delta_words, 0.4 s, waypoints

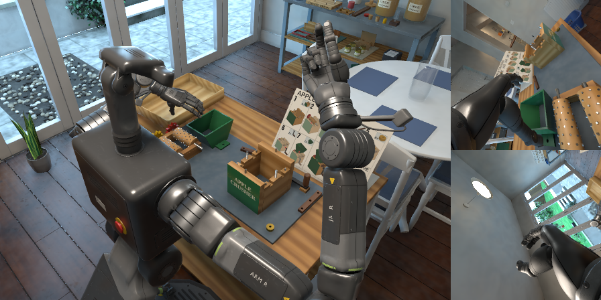R 183 259 645, -27 -89 37, 12 35 93, 35, tips 15 22 125, 24 72 125, 6 72 125, -10 40 67, -21 39 60. L -162 849 1226, 38 91 18, -84 26 47, 96, tips 15 24 116, 21 -118 117, 4 -118 118, -13 -119 114, -28 -116 94. Base. Camera 1035, 0 65 76, 100 0 0

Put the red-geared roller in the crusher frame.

R right 45 up 14 near 31 tipaway 11 ccw 5 tipleft 13 open 1t500500500i500500500m500500500r500500500l500500500 L left 11 down 58 away 9 tipaway 14 cw 10 tipleft 3t500500499i500500500m500500499r500500500l500500500 B500500500
